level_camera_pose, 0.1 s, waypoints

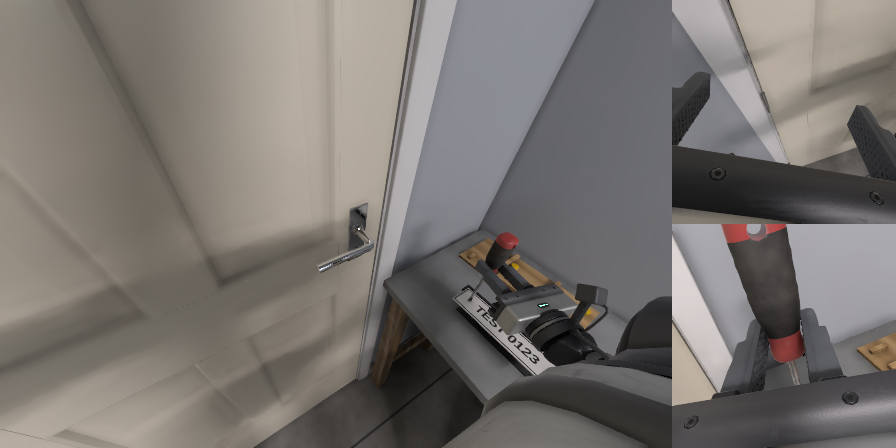R 304 382 312, -21 5 98, 98 -2 21, 27. L -480 39 -115, -23 54 81, 96 28 8, 110. Base. Head -26 41. Camera 1366, 0 66 75, 100 0 0
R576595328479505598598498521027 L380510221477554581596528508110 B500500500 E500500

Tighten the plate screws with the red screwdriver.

R576596328479506598598499521000 B500500499 E501500
